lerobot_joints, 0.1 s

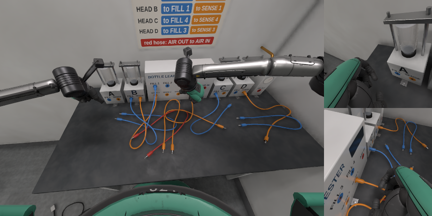R joints 100 34 -107 108 -116 95 -1, 502 -125 968, 44 21 -87, -2 -97 -24, 13, tips 17 27 107, 17 67 108, 7 43 74, -10 40 65, -22 40 58. L joints 86 74 -92 128 42 -84 119, 462 292 978, 21 -16 -96, -58 -81 1, 14, tips 17 -27 107, 17 -67 108, 6 -44 74, -10 -40 66, -21 -39 59. Torso joints 300. Base. Head 0 47. Camera 109 0 1350, 63 0 -78, 0 -100 0
{"right_j1.pos": 99.5, "right_j2.pos": 33.9, "right_j3.pos": -106.7, "right_j4.pos": 108.4, "right_j5.pos": -116.3, "right_j6.pos": 94.8, "right_j7.pos": -1.3, "right_grip.pos": 14, "right_thumb_x.pos": 17.2, "right_thumb_y.pos": 27.1, "right_thumb_z.pos": 106.5, "right_index_x.pos": 17.2, "right_index_y.pos": 67.2, "right_index_z.pos": 107.9, "right_middle_x.pos": 6.6, "right_middle_y.pos": 43.1, "right_middle_z.pos": 73.8, "right_ring_x.pos": -10.3, "right_ring_y.pos": 40.5, "right_ring_z.pos": 65.2, "right_little_x.pos": -21.6, "right_little_y.pos": 39.9, "right_little_z.pos": 57.6, "left_j1.pos": 85.7, "left_j2.pos": 74.5, "left_j3.pos": -92.4, "left_j4.pos": 128.4, "left_j5.pos": 42.2, "left_j6.pos": -84.4, "left_j7.pos": 118.7, "left_grip.pos": 14, "left_thumb_x.pos": 16.8, "left_thumb_y.pos": -26.9, "left_thumb_z.pos": 106.6, "left_index_x.pos": 17.2, "left_index_y.pos": -67.1, "left_index_z.pos": 107.5, "left_middle_x.pos": 6.3, "left_middle_y.pos": -43.7, "left_middle_z.pos": 73.9, "left_ring_x.pos": -10.0, "left_ring_y.pos": -40.4, "left_ring_z.pos": 65.9, "left_little_x.pos": -21.0, "left_little_y.pos": -39.4, "left_little_z.pos": 59.3, "t1.pos": 300.3, "forward.pos": 0.0, "left.pos": 0.0, "turn_left.pos": 0.0, "pan.pos": 0.1, "tilt.pos": 47.0}

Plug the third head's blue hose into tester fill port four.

{"right_j1.pos": 98.8, "right_j2.pos": 37.1, "right_j3.pos": -108.7, "right_j4.pos": 106.5, "right_j5.pos": -115.8, "right_j6.pos": 100.0, "right_j7.pos": 3.6, "right_grip.pos": 14, "right_thumb_x.pos": 16.9, "right_thumb_y.pos": 28.0, "right_thumb_z.pos": 105.7, "right_index_x.pos": 17.0, "right_index_y.pos": 67.2, "right_index_z.pos": 107.9, "right_middle_x.pos": 6.6, "right_middle_y.pos": 43.1, "right_middle_z.pos": 74.0, "right_ring_x.pos": -10.4, "right_ring_y.pos": 40.1, "right_ring_z.pos": 64.8, "right_little_x.pos": -21.9, "right_little_y.pos": 39.8, "right_little_z.pos": 59.1, "left_j1.pos": 85.7, "left_j2.pos": 74.4, "left_j3.pos": -92.4, "left_j4.pos": 128.4, "left_j5.pos": 42.2, "left_j6.pos": -84.5, "left_j7.pos": 118.7, "left_grip.pos": 14, "left_thumb_x.pos": 16.8, "left_thumb_y.pos": -26.2, "left_thumb_z.pos": 106.2, "left_index_x.pos": 17.3, "left_index_y.pos": -67.2, "left_index_z.pos": 107.2, "left_middle_x.pos": 6.3, "left_middle_y.pos": -43.8, "left_middle_z.pos": 73.6, "left_ring_x.pos": -10.0, "left_ring_y.pos": -40.4, "left_ring_z.pos": 65.7, "left_little_x.pos": -20.7, "left_little_y.pos": -39.4, "left_little_z.pos": 59.2, "t1.pos": 300.3, "forward.pos": 0.0, "left.pos": 0.0, "turn_left.pos": 0.0, "pan.pos": 0.1, "tilt.pos": 47.0}
